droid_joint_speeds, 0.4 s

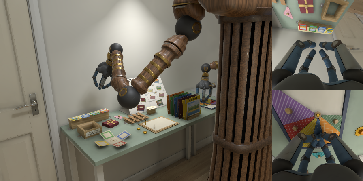R joints 73 67 -117 105 63 -70 -4, 552 -367 29, 1 6 -100, 71 71 5, 8, tips 0 -12 177, 14 0 179, 1 16 179, -13 0 178. L joints 90 46 -79 127 31 -100 -12, 600 540 301, 46 27 -85, -83 46 -31, 24, tips 0 22 179, 22 0 179, 0 -22 179, -21 0 179. Torso joints 469. Camera -760 1005 646, 85 -46 -27, -49 -87 -5

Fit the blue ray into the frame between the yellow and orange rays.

[0.00, -0.01, 0.00, -0.01, 0.00, 0.00, 0.00, 1.00, 0.000, 0.000, 0.000, 0.000, 0.000, 0.000, 0.000, 0.000, 0.000, -0.001, 0.003, 0.000, 0.00, 0.00, 0.00, 0.00, 0.00, 0.00, 0.00, 0.88, 0.000, 0.000, 0.000, 0.000, 0.000, 0.000, 0.000, 0.000, 0.000, 0.000, 0.000, 0.000, 0.000]
